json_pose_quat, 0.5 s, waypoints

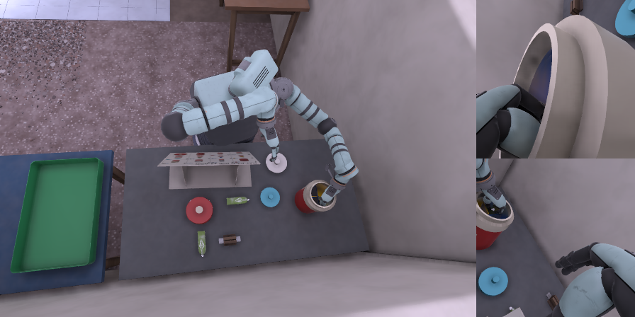R 405 -2 385, 0 0 -100, 100 0 0, 81, tips 13 -10 103, 18 89 104, 3 90 105. L 678 227 130, 34 8 -94, -43 90 -8, 5, tips 12 -27 104, 13 -52 106, 6 -37 57. Base. Camera 629 -301 1172, -26 21 -94, 38 92 10
{"right": {"position": [0.405, -0.002, 0.385], "rotation": [0.002, 0.707, 0.708, -0.001], "gripper": 0.081, "thumb": [0.013, -0.010, 0.103], "index": [0.018, 0.089, 0.104], "middle": [0.003, 0.090, 0.105]}, "left": {"position": [0.678, 0.227, 0.130], "rotation": [0.175, -0.226, 0.958, 0.001], "gripper": 0.005, "thumb": [0.012, -0.027, 0.104], "index": [0.013, -0.052, 0.106], "middle": [0.006, -0.037, 0.057]}, "base": [0.000, 0.000, 0.000]}

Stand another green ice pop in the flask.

{"left": {"position": [0.678, 0.228, 0.239], "thumb": [0.013, -0.026, 0.104], "middle": [0.005, -0.036, 0.063]}}
